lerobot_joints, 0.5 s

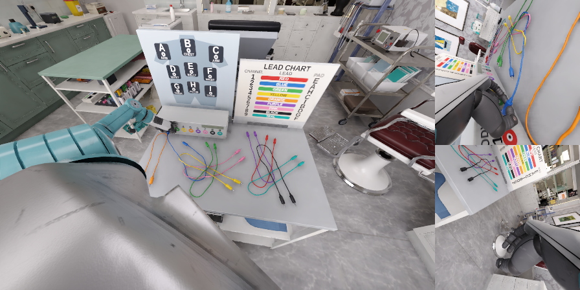R joints 99 83 -114 133 35 -50 29, 429 -339 179, 24 -34 -91, 82 57 0, 24, tips 15 27 124, 21 66 125, 4 66 125. L joints -7 57 22 58 101 -67 -117, 346 637 33, 32 22 -92, -55 83 1, 1, tips 19 -35 106, 18 -58 107, 6 -45 62. Torso joints 350. Base. Head 43 50. Camera 110 52 602, 47 44 -76, 68 -73 0
{"right_j1.pos": 99.2, "right_j2.pos": 82.7, "right_j3.pos": -114.3, "right_j4.pos": 133.1, "right_j5.pos": 34.8, "right_j6.pos": -49.6, "right_j7.pos": 29.3, "right_grip.pos": 25, "right_thumb_x.pos": 15.2, "right_thumb_y.pos": 27.2, "right_thumb_z.pos": 124.0, "right_index_x.pos": 21.0, "right_index_y.pos": 66.2, "right_index_z.pos": 125.2, "right_middle_x.pos": 4.2, "right_middle_y.pos": 66.3, "right_middle_z.pos": 125.0, "left_j1.pos": -7.1, "left_j2.pos": 56.5, "left_j3.pos": 22.1, "left_j4.pos": 57.6, "left_j5.pos": 101.0, "left_j6.pos": -67.0, "left_j7.pos": -116.9, "left_grip.pos": 1, "left_thumb_x.pos": 19.1, "left_thumb_y.pos": -35.3, "left_thumb_z.pos": 105.9, "left_index_x.pos": 18.5, "left_index_y.pos": -57.8, "left_index_z.pos": 107.0, "left_middle_x.pos": 6.1, "left_middle_y.pos": -44.8, "left_middle_z.pos": 62.4, "t1.pos": 349.8, "forward.pos": 0.0, "left.pos": 0.0, "turn_left.pos": 0.0, "pan.pos": 43.1, "tilt.pos": 49.9}

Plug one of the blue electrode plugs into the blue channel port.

{"right_j1.pos": 99.2, "right_j2.pos": 82.3, "right_j3.pos": -114.3, "right_j4.pos": 133.0, "right_j5.pos": 34.8, "right_j6.pos": -49.8, "right_j7.pos": 29.5, "right_grip.pos": 25, "right_thumb_x.pos": 15.2, "right_thumb_y.pos": 26.8, "right_thumb_z.pos": 124.1, "right_index_x.pos": 21.0, "right_index_y.pos": 66.5, "right_index_z.pos": 125.2, "right_middle_x.pos": 4.2, "right_middle_y.pos": 66.9, "right_middle_z.pos": 125.1, "left_j1.pos": -1.4, "left_j2.pos": 57.3, "left_j3.pos": 19.0, "left_j4.pos": 51.9, "left_j5.pos": 100.7, "left_j6.pos": -68.4, "left_j7.pos": -119.3, "left_grip.pos": 0, "left_thumb_x.pos": 20.0, "left_thumb_y.pos": -52.2, "left_thumb_z.pos": 96.5, "left_index_x.pos": 22.5, "left_index_y.pos": -41.3, "left_index_z.pos": 95.6, "left_middle_x.pos": 6.1, "left_middle_y.pos": -44.8, "left_middle_z.pos": 62.5, "t1.pos": 349.9, "forward.pos": 0.0, "left.pos": 0.0, "turn_left.pos": 0.0, "pan.pos": 43.1, "tilt.pos": 49.9}
